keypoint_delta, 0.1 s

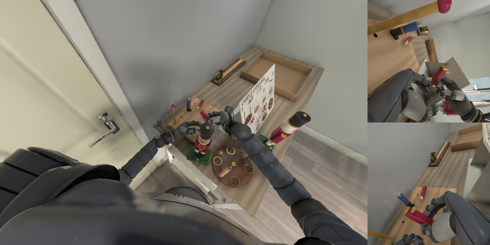R 130 544 393, -74 59 33, 52 18 83, 15, tips 15 32 124, 23 62 125, 6 61 125, -10 42 56, -22 42 51. L 78 561 345, 93 -30 -19, -29 -33 -90, 30, tips 15 -24 125, 24 -69 126, 6 -69 125, -10 -40 66, -21 -39 59. Base. Head 17 56. Camera 696, 0 83 56, 100 0 0

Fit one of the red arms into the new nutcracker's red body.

R523519460494473525479469500t502516495i500491497m499493497r500499501l501500500 L518511513480469490492472494t500500500i499500500m500500500r500500501l500500501 B500500500
